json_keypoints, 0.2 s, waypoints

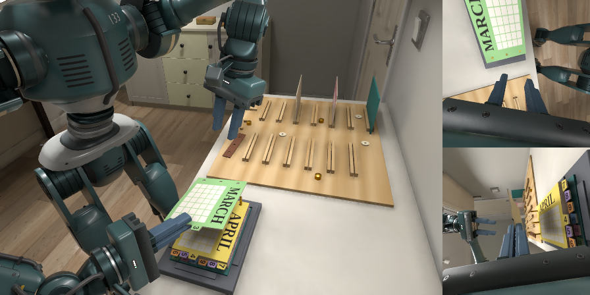R 468 -116 117, 18 98 -5, 14 -7 -99, 2. L 425 63 206, -16 -15 -98, -98 8 15, 32. Base. Camera 768 -346 521, -54 62 -56, 78 63 -6
{"right": {"points": [446.1, -233.7, 122.2, 466.3, -115.0, 127.4, 469.3, -116.6, 106.1]}, "left": {"points": [445.1, 80.8, 322.8, 399.7, 65.0, 209.8, 451.1, 61.0, 201.7]}, "base": [0.0, 0.0, 0.000]}

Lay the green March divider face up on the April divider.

{"right": {"points": [452.2, -248.0, 102.6, 474.8, -129.8, 104.2, 475.8, -131.4, 84.3]}, "left": {"points": [434.7, 3.8, 274.8, 408.6, 7.1, 154.9, 460.1, -1.7, 154.8]}, "base": [0.2, -0.3, 0.000]}
